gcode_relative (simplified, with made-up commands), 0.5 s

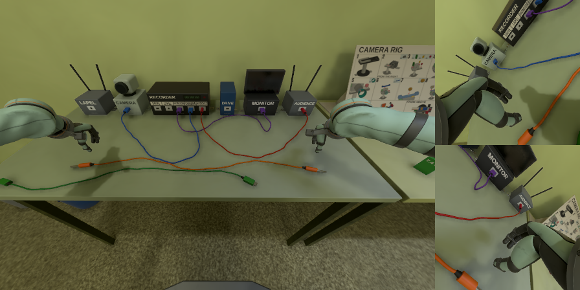R 566 -357 82, -4 -13 -99, 95 -31 0, 32, tips 13 17 105, 18 62 105, 4 62 105. L 567 457 82, -2 13 -99, -99 -12 0, 32, tips 13 -17 105, 17 -61 105, 4 -61 106. Base. Head 0 32. Camera 189 2 449, 72 0 -70, 0 -100 0

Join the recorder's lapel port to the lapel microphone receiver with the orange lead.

T1 G91 G1 X0.1 Y0.3 Z0.0
T2 G91 G1 X0.1 Y0.2 Z-0.3 A0.0 B0.0 C0.0 S31.6
M100 (base) -47.3 34.3 0.0
